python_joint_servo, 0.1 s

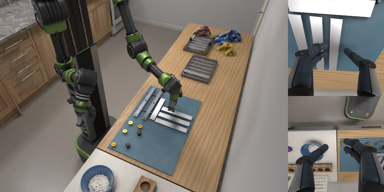R joints 17 -14 137 -34 -98 -133, 343 -365 1084, 0 0 -100, -23 97 0, 39, tips 0 -28 145, 12 27 147, -12 27 147. L joints -20 25 62 -36 -106 -65, 570 108 924, 0 1 -100, -16 99 1, 39, tips 0 29 146, 12 -27 146, -12 -27 147. Torso joints 787. Base. Camera 956 -752 1904, -42 59 -69, 82 58 0
right.servo_j([0.299, -0.246, 2.386, -0.592, -1.706, -2.315])
right.gripper.move(0.039)
right.move_thumb(0.000, -0.028, 0.145)
right.move_index(0.012, 0.027, 0.147)
right.move_middle(-0.012, 0.027, 0.147)
left.servo_j([-0.351, 0.432, 1.085, -0.628, -1.847, -1.132])
left.gripper.move(0.039)
left.move_thumb(0.000, 0.029, 0.146)
left.move_index(0.012, -0.027, 0.146)
left.move_middle(-0.012, -0.027, 0.147)
torso.move(0.787)
base.move(0.000, 0.000, 0.000)

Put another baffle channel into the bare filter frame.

right.move_thumb(0.000, -0.029, 0.145)
left.servo_j([-0.355, 0.439, 1.052, -0.618, -1.825, -1.111])
left.move_index(0.012, -0.026, 0.146)
left.move_middle(-0.012, -0.028, 0.147)
